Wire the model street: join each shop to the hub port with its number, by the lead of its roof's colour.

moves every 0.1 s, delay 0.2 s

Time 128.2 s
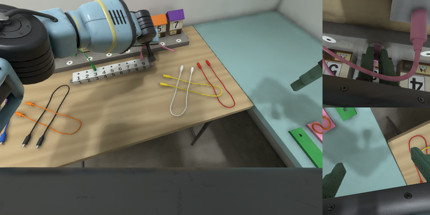C560 R596567304499600509400500492110e642538242 L480601393492575566401501486010e437538301 E500560

L501505499e503500500
L501501499e503497500
L501500499
hold
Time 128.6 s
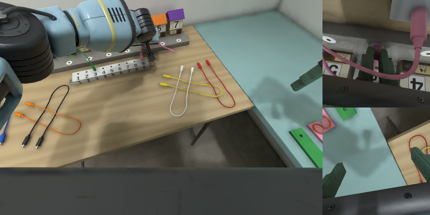C560 R596567304499600509400500492110e642538242 L480601392492576564401501487010e438537301 E500560

hold
L501500499499500500510
hold
hold
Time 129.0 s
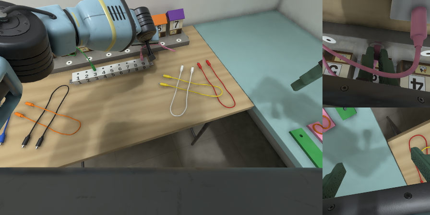C560 R596567304499600509400500492110e642538242 L480601392492577563401501487019e438537301 E500560

L499499500
hold
hold
hold
L502491488
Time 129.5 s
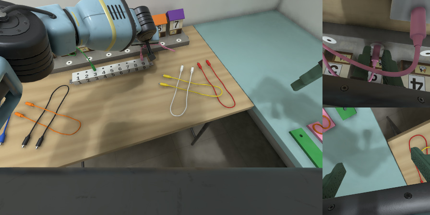C560 R596567304499600509400500492110e642538242 L480601392492577563401501487020e438536301 E500560

L503479477
L502466473
Re500499500 L501459472499499500500e481464494
L494459471495500499500e478463492
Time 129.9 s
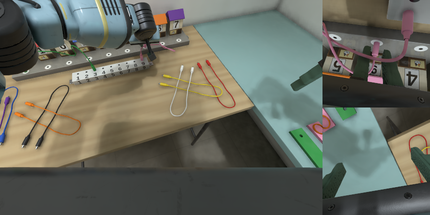C560 R596567304499600509400500492110e642538242 L481592384492577563401501487020e431528300 E500560

L484465470491500499500e471471490
L471481468486501498500e463482489
L462496467483501498500
L458503467481501498500
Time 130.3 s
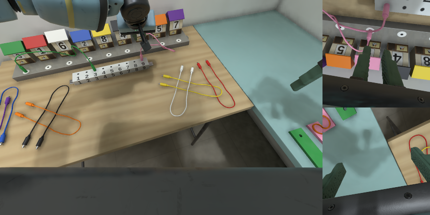C560 R596567304499600509400500492110e642538242 L475578371494584554401501487020e418516296 E500560

L458504467480501498500
L458503466480501498500
L458504466481501498500e466502484
L459504466481501498500e470501484
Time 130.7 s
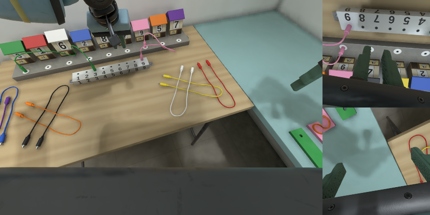C560 R596567304499600509400500492110e642538242 L457579357497596529401500489020e402516290 E500560

L458503466480501498500
L458502466480501498500
L458503466481501498500
L458503466481501498500
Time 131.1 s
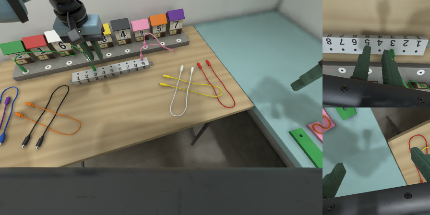C560 R596567304499600509400500492110e642538242 L439581342500600502400501491020e389518283 E500560

L458503465480501498500e480507485
L458503466480502499500e483506486
L458504467481502499500e484506486
L458505467481501499500
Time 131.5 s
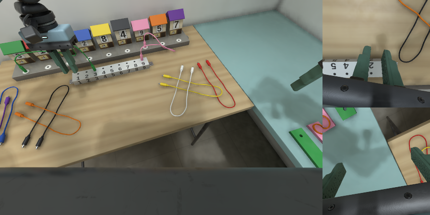C560 R596567304499600509400500492110e642537242 L419582325503595470400501493020e380521276 E500560

L458504467481501499500
L458504467481501499500
L459504467481501499500
L462508468481501499500e493508493
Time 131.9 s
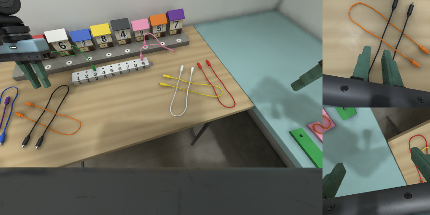C560 R596567304499600509400500492110e642538242 L402584313504585448400501494020e373525271 E500560

L467513471482502500500e496507496
L479518478485502500500e501507503
L491522484488501500500
L497515492
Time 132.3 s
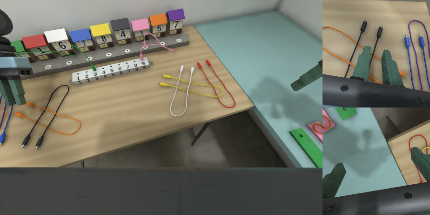C560 R596567304499600509400500492110e642538242 L389590300504569427400501496020e371529269 E500560

L499506497498500500500
L500501500
hold
L500500499500501501504
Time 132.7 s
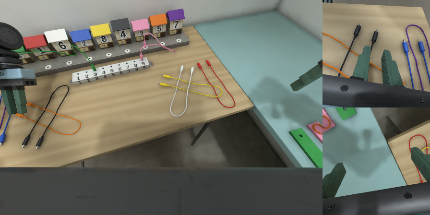C560 R596567304499600509400500492110e642538242 L388594298504564423400501496020e372531270 E500560

L501502491500502501500
L502505481500503501500
L502507474500504500500
L502509471500505500500
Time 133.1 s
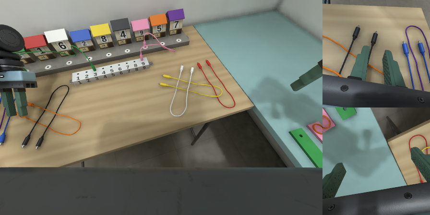C560 R596567304499600509400500492110e642538242 L388595294501564423400500499024e370531267 E500560

L502514475500505500500
L502519481500504500500e495504493
L501521489e499505499
L500520495e501507502
